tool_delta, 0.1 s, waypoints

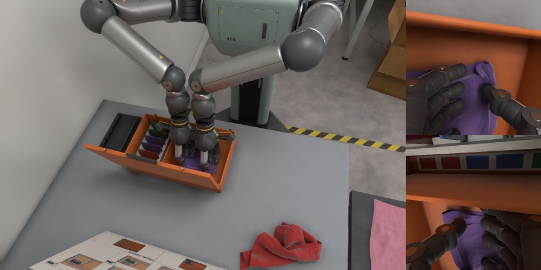R -144 867 488, -4 94 -35, 26 34 90, 16, tips 0 -17 145, 23 16 146, 0 16 147, -23 16 147. L -56 865 460, 0 94 -35, -26 -33 -91, 17, tips 0 17 145, 23 -16 147, 0 -17 147, -23 -16 146. Base. Camera 896, -7 83 55, 100 9 0

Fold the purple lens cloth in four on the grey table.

R501493507501501501503t500501500i500503501m500504501r500501500 L500507505500500500501t500500500i500500500m500499500r500497501 B500501500
